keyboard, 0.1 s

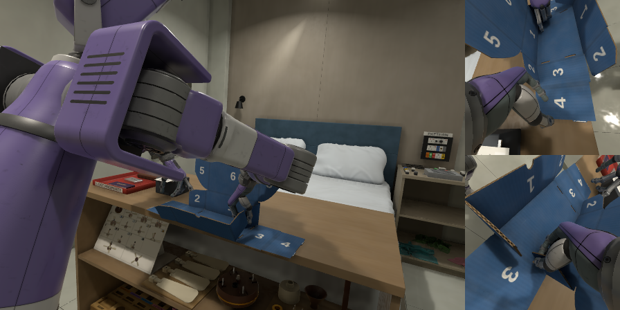R 71 361 866, 45 89 -1, -79 41 46, 0, tips 20 38 124, 21 52 120, 5 48 115, -15 108 120. L -238 336 1056, -25 97 2, -96 -26 8, 79, tips 15 -11 124, 21 -57 125, 4 -153 103, -12 -68 122. Base. Camera 1192, 1 15 99, 100 -6 0

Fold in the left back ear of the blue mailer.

R> thumb -2 0 0 ring 0 2 0 L> d1 s12 e2 z2
